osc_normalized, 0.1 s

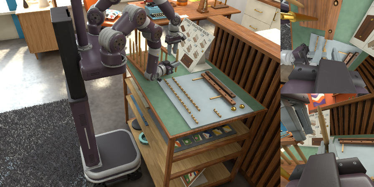R 512 -32 155, 95 32 -1, 32 -95 0, 14. L 507 32 203, 0 0 -100, 99 12 0, 34. Base. Camera -145 -1156 908, 26 74 -62, 94 -34 -1

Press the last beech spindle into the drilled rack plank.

[0.000, 0.000, 0.000, 0.000, 0.000, 0.000, 1.00, 0.000, 0.000, 0.000, 0.000, 0.000, 0.000, 0.28, 0.000, 0.000, 0.000]
